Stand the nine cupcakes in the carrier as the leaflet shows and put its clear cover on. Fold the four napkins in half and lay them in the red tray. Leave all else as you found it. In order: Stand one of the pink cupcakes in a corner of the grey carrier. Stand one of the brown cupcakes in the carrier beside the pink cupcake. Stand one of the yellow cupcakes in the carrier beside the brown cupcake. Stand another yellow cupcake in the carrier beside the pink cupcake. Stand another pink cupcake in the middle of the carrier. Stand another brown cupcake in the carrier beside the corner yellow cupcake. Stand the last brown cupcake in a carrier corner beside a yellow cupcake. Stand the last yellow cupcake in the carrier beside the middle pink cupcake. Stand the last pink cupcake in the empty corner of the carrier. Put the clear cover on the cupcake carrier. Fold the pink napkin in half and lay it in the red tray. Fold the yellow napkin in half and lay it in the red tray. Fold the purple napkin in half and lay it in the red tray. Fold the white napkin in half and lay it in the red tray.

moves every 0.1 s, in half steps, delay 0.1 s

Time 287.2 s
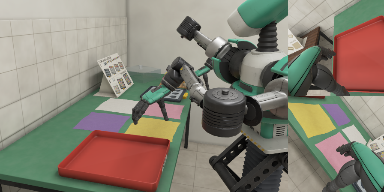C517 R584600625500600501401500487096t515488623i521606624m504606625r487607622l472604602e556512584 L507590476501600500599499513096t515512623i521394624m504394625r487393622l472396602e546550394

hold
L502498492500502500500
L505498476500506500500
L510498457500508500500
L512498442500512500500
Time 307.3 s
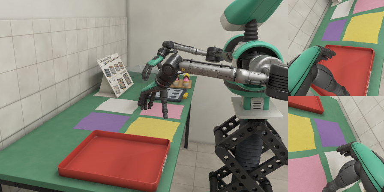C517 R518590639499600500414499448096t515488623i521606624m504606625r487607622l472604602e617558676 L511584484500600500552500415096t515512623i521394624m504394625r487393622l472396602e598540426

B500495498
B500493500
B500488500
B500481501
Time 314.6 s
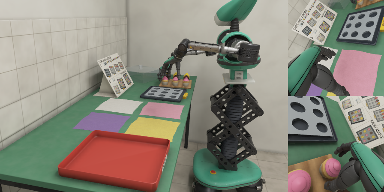C517 R548628786500600500414500449079t515500624i524593626m506594625r490540566l478539560e649570820 L544584630500600500553500415096t515512623i521394624m504394625r487393622l472396602e631540574

hold
R500500500
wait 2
Rt500505500i500496500m500495500
hold
Ri500496500
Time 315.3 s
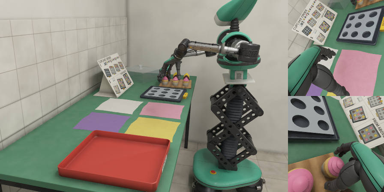C517 R548631786500600500414500449078t515500624i524593626m506594625r490540566l478539560e649571820 L544584630500600500553500415096t515512623i521394624m504394625r487393622l472396602e631540574

Rt500504500i500496500m501495500
Rt500504500i500496500m501495500
Rt500504500i500496500m500495500
Rt500504500i500496500m500495500
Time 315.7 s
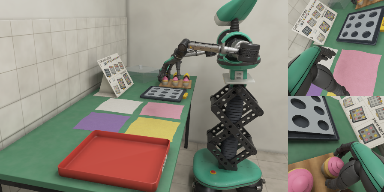C517 R548631786500600500414500449063t515507624i523586626m507585625r490540566l478539560e649571820 L544584630500600500553500415096t515512623i521394624m504394625r487393622l472396602e631540574

Rt500504500i500496500m500495500
Rt500504500i500496500m500495500
Rt500504500i500495500m500495500
Rt500504500i500495500m500495500
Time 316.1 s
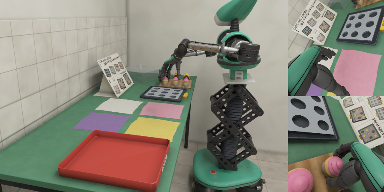C517 R548631786500600500414500449055t515511624i523582626m506580625r490540566l478539560e649571820 L544584630500600500553500415096t515512623i521394624m504394625r487393622l472396602e631540574

Rt500504500i500495500m500495500
Rt500499500i500495500m500498500
Rt500504500i500499500r500500499
Rt500507499i500499499m500499499r500500497l501500497
Rm500498499
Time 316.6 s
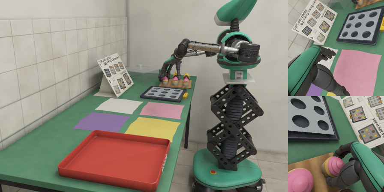C517 R548631786500600500414500449051t515512625i524578626m506577626r490540566l478539560e649571820 L544584630500600500553500415096t515512623i521394624m504394625r487393622l472396602e631540574

Rt500507499i500497499m500496499r500500497
Ri500496500r500500497l500500498
Rl500500498
Rr500500497l500501498
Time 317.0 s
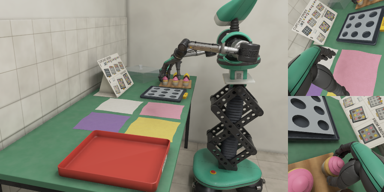C517 R548631786500600500414500449048t515514624i524578625m506576625r490540562l479539556e649571820 L544584630500600500553500415096t515512623i521394624m504394625r487393622l472396602e631540574

hold
R500496500
R500484500t501505500r500501499l500501499
R500468500
R500448500e501476509
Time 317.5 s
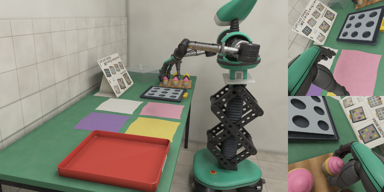C517 R548629786500600500414500449047t515515624i524577625m507576625r490541560l478541554e649570820 L544584630500600500553500415096t515512623i521394624m504394625r487393622l472396602e631540574

R501432497t500506500i499497500m500496500r500501499
R496420489
R492422475
R479438448
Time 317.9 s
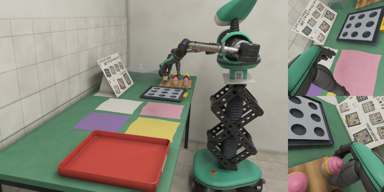C517 R548616785500600500414500449046t515515624i523577625m507575626r490542559l478541554e648565822 L544584630500600500553500415096t515512623i521394624m504394625r487393622l472396602e631540574

R467464424
R460486403499500498500
R458494400
R457498398
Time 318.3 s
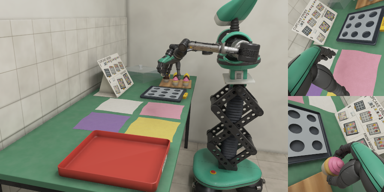C517 R541609769500600500414500449045t515515625i523576625m507575626r490542559l478541554e636569816 L544584630500600500553500415096t515512623i521394624m504394625r487393622l472396602e631540574

R458500400e432512454
R459498399
R459500399
R459500399
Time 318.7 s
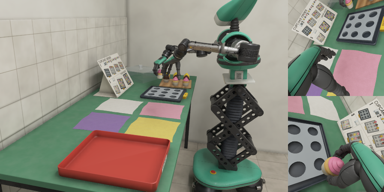C517 R534609752500600500414500449045t515516625i523576625m507574626r490542559l478541554e625570809 L544584630500600500553500415096t515512623i521394624m504394625r487393622l472396602e631540574

R458500400
R458498400
R458498400
R459502399t500506499i501496500m500496499
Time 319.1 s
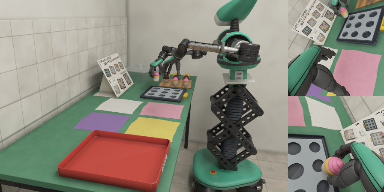C517 R524609729501600500414501449044t515516625i523576625m507574626r490542559l478541554e610572791 L544584630500600500553500415096t515512623i521394624m504394625r487393622l472396602e631540574

R460506403e454490421
R467526420
R476546442
R488566468
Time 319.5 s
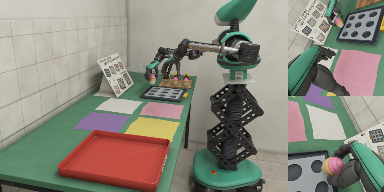C517 R517612711501600500414501449044t515516624i524575626m507574625r490542559l478541554e602571776 L544584630500600500553500415096t515512623i521394624m504394625r487393622l472396602e631540574

R496568489
R498558501
R501542502
R501522502
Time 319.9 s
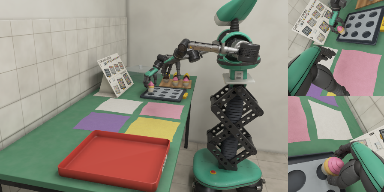C517 R515623708500600500414500449043t515516624i524575626m507574625r490542559l478541554e603575773 L544584630500600500553500415096t515512623i521394624m504394625r487393622l472396602e631540574

hold
hold
hold
hold
R500498500
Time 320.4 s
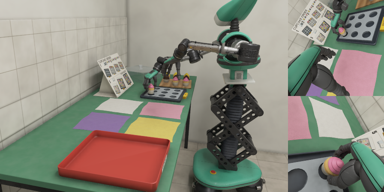C517 R515626708500600500414500449043t515516624i524575626m507573625r490542559l478541554e603576773 L544584630500600500553500415096t515512623i521394624m504394625r487393622l472396602e631540574

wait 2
R502504503
R505512504
R505520504
R503520501
R500520500
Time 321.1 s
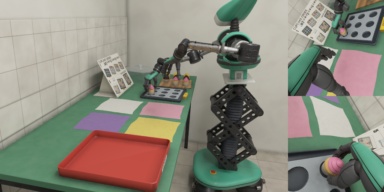C517 R516629709500600500414500449043t515516624i524575626m507573625r490542559l478541554e604577773 L544584630500600500553500415096t515512623i521394624m504394625r487393622l472396602e631540574

R502518499
R503512501t501506500i499498499
hold
hold
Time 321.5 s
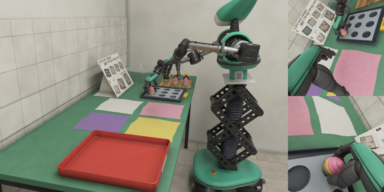C517 R516632709500600500414500449043t515516624i524575625m507573625r490542559l478541554e605579772 L544584630500600500553500415096t515512623i521394624m504394625r487393622l472396602e631540574

Rt500503500i500499500m500499500
Rt499500500i501500501m500499500
Rt500499500m500501500
Rt500498500i500501500m500502500
Rt500497500i500502500m500503500
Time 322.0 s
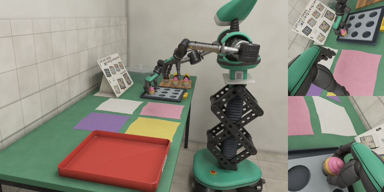C517 R516632709500600500414500449044t515515625i524576626m507574625r490542559l478541554e605579773 L544584630500600500553500415096t515512623i521394624m504394625r487393622l472396602e631540574

Rt500497500i500503500m500503500
Rt500492500i500509500m500510500r500500502l500500502
Rt500488500i500514500m500514500r500499505
Rt500491500l500500503
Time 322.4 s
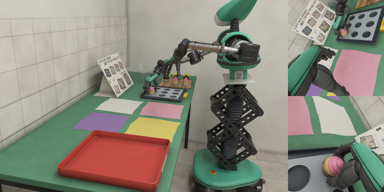C517 R516632709500600500414500449056t515510625i524582626m507581626r490542560l478541554e605579773 L544584630500600500553500415096t515512623i521394624m504394625r487393622l472396602e631540574

Rr500499505
Rr500500502
R500500500r500500502l500500501
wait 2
R500484500l501498502
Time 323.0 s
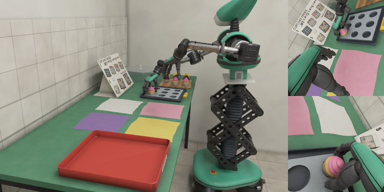C517 R516632709500600500414500449073t515502625i524591626m507590625r490541566l478541557e605579772 L544584630500600500553500415096t515512623i521394624m504394625r487393622l472396602e631540574

R500468500
R498444501l500499501
R501432502t500502500m500499500l500500501e490472515
R505422513i499501500e493468527
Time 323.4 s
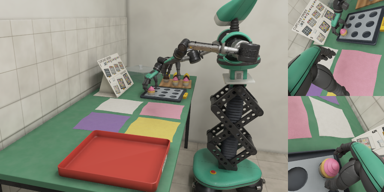C517 R516625709500600500414500449073t515502625i524591626m507590625r490541566l478539559e604577774 L544584630500600501553500415096t515512623i521394624m504394625r487393622l472396602e631540574

R512426532t500505500i499499500m499497500r500500498l501500499
R523448563t500501500i500498500m500499500r500499500l501500500
R533474588t500503500i500499500m500498500
R537492603t500499500i500499500m500501500r500500501l500500501
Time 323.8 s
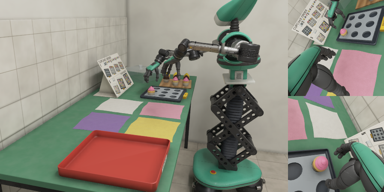C517 R519612717499600500414500449068t515506625i524590626m506588626r490540565l479539559e605572782 L544584630500600501553500415096t515512623i521394624m504394625r487393622l472396602e631540574

R538498605
R538500605
R539502602e557492571
R537500603
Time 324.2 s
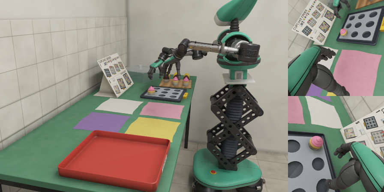C517 R528612741500600500414500449069t515505625i524590626m506589625r490540566l479539560e618573801 L544584630500600501553500415096t515512623i521394624m504394625r487393622l472396602e631540574

R537500603
R538500605
R538500605
R538498605
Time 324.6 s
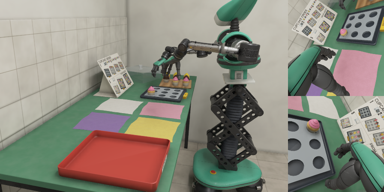C517 R535612762500600500414500449069t515505625i524590626m506589625r490540566l479539560e631570812 L544584630500600501553500415096t515512623i521394624m504394625r487393622l472396602e631540574

R539500602
R537500603t500499500
R537500603
R537498603e555470530
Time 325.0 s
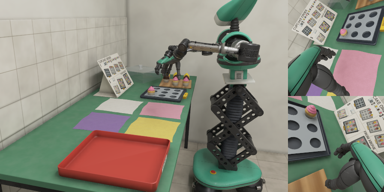C517 R542612780500600500414500449069t515505625i524590626m506589625r490540566l479539560e641568818 L544584630500600501553500415096t515512623i521394624m504394625r487393622l472396602e631540574

R537500603
R537504603
R535512595
R527532570502500499500
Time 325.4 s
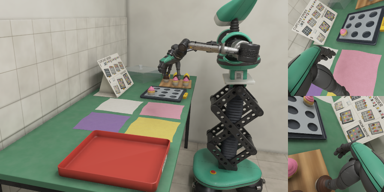C517 R549613800500600499414500449070t515505625i524590626m506589625r490540566l479539560e651563824 L544584630500600501553500415096t515512623i521394624m504394625r487393622l472396602e631540574

R515554542
R506566518
R500566504
R500556500
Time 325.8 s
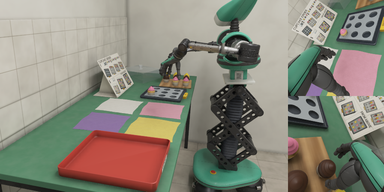C517 R552623808500600500414500449070t515504625i524590626m506589625r490540566l479539560e655564824 L544584630500600501553500415096t515512623i521394624m504394625r487393622l472396602e631540574

R502542499
R502524499
hold
hold
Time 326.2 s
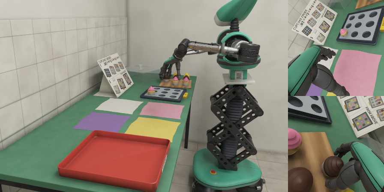C517 R552631808500600500414500449070t515504625i524590626m506589625r490540566l479539560e654567823 L544584630500600500553500415096t515512623i521394624m504394625r487393622l472396602e631540574

hold
Rt500504500i500498500m500495500
hold
Ri500498500m500495500
Rt500504500i500498500m500495500
Ri500498500m500495500
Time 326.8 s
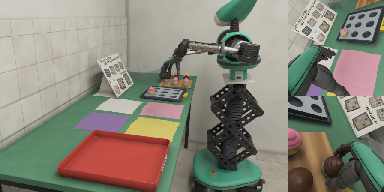C517 R552631808500600500414500449063t515508625i524588626m506584626r490540566l479539560e654567823 L544584630500600500553500415096t515512623i521394624m504394625r487393622l472396602e631540574

Rt500503500i500497500m500495500
Rt500504500m500495500
Ri500497500m500495500
Rt500504500i500497500m500494500
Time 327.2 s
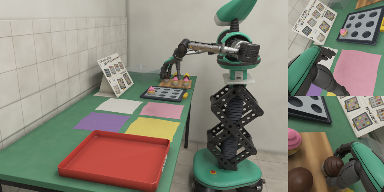C517 R552631808500600500414500449055t515512625i523585626m506578626r490540566l479539560e654567823 L544584630500600500553500415096t515512623i521394624m504394625r487393622l472396602e631540574

Rt500499500m500499500
Ri500497500
Ri500496499
hold
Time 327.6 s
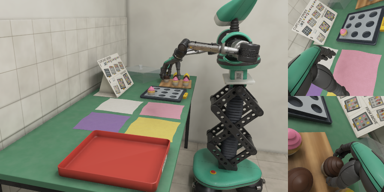C517 R552631808500600500414500449053t515511625i523582626m506577626r490540566l479539560e654567823 L544584630500600500553500415096t515512623i521394624m504394625r487393622l472396602e631540574

Ri500495500
Ri500495500
hold
Rt500504500i500500499m500498500
Rt500505500i500501500m500497499r500500498l500500498
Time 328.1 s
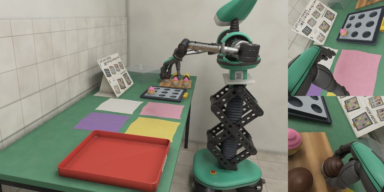C517 R552631808500600500414500449052t515510625i524577625m506577626r490540566l479539560e654567823 L544584630500600500553500415096t515512623i521394624m504394625r487393622l472396602e631540574

Rt500506499r500500497
Ri500498500l500500497
Rt500503500i500497500m500497500r500501498
Rr500501498
hold
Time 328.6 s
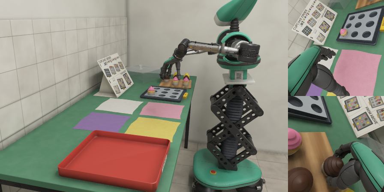C517 R552631808500600500414500449049t515512624i524577625m506575625r490541563l479539557e654567823 L544584630500600500553500415096t515512623i521394624m504394625r487393622l472396602e631540574

R500498500
R500486500
R500472500
R500454500
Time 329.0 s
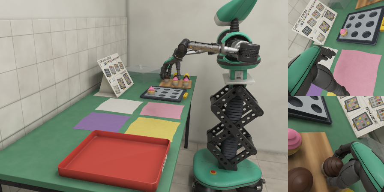C517 R552629808500600500414500449049t515512625i524577625m506575626r490541562l479539556e654566823 L544584630500600500553500415096t515512623i521394624m504394625r487393622l472396602e631540574

R500440500
R498428497t501505500i500498500l500501499
R496424489
R487432466
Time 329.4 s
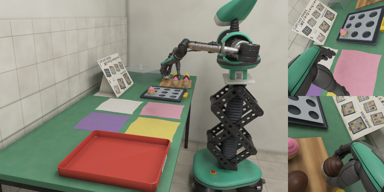C517 R552617808500600500414500449048t515512625i524576625m506574626r490541562l478540556e655562824 L544584630500600500553500415096t515512623i521394624m504394625r487393622l472396602e631540574

R477446441e477492497
R470468418e463502492
R464486407
R463500401
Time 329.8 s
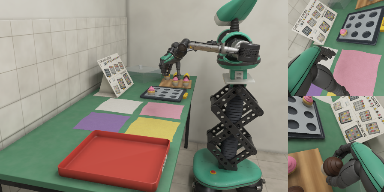C517 R547608795500600500414500449047t516513625i524576626m506574626r490541561l478540555e648563823 L544584630500600500553500415096t515512623i521394624m504394625r487393622l472396602e631540574

R462500399498500501500
R463498401
R465498400
R463498401
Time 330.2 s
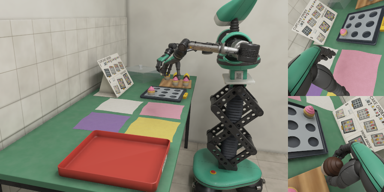C517 R541608778500600500414500449047t516513625i524576626m506574626r490541561l478540555e640566819 L544584630500600500553500415096t515512623i521394624m504394625r487393622l472396602e631540574

R462500399
R462500399e437508456
R463498401
R463498401
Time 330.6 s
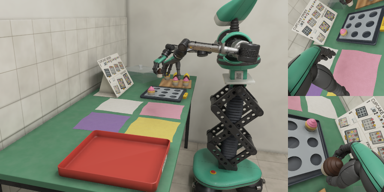C517 R533608758500600500414500449047t516513625i524576626m506574626r490541561l478540555e627570811 L544584630500600500553500415096t515512623i521394624m504394625r487393622l472396602e631540574

R464502403
R465508405
R467518412t499503499m500498499
R476538435
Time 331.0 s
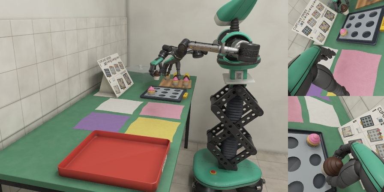C517 R526608738500600500414500449047t516514625i524576626m506574626r490541561l478540555e615571799 L544584630500600500553500415096t515512623i521394624m504394625r487393622l472396602e631540574

R485554462
R496564486
R500564496
R501556502e507516496
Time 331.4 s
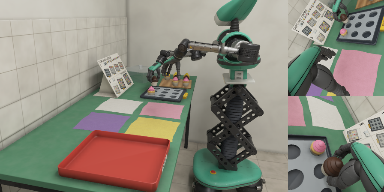C517 R522620729500600500414500449046t515514624i524576626m506574625r490541561l478540555e612576791 L544584630500600500553500415096t515512623i521394624m504394625r487393622l472396602e631540574

R501546502e503510498
R501534502
R500528500
R500524500
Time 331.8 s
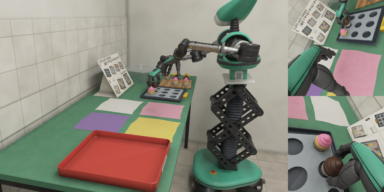C517 R522629729500600500414500449046t515514624i524576626m506574625r490541561l478540555e613578790 L544584630500600500553500415096t515512623i521394624m504394625r487393622l472396602e631540574

R500522500
Rt501504500i499497499m500497500
R502504499
hold
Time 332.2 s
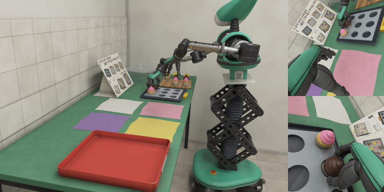C517 R522632729500600500414500449046t515514624i524575625m506574625r490541561l478540555e613579789 L544584630500600500553500415096t515512623i521394624m504394625r487393622l472396602e631540574

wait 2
Rt501502500i500499500m500499500
Rt500499500i500501500m500499500
Rm500501500
Rt500498500i500502500m500502500
Rt500498500i500502500m500503500
Rt500497500i500503500m500503500
Rt500492500i500509500m500512500r500500502l500500501
Rt500491500i500511500m500513499l500500502
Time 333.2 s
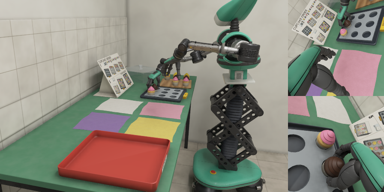C517 R522632729500600500414500449051t515511624i523578625m506576626r490541561l478540555e613579790 L544584630500600500553500415096t515512623i521394624m504394625r487393622l472396602e631540574

Rt500495500r500499503
Rr500500502l500500502
Rm500501500
Rr500500502
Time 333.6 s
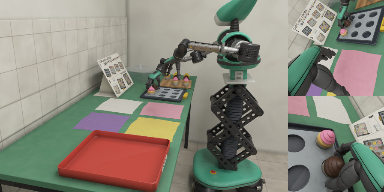C517 R522632729500600500414500449069t515504624i523588625m506589625r490541565l478540558e613579790 L544584630500600500553500415096t515512623i521394624m504394625r487393622l472396602e631540574

Rl501499502
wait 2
R500484500
R500468500
R498446501
R499432503
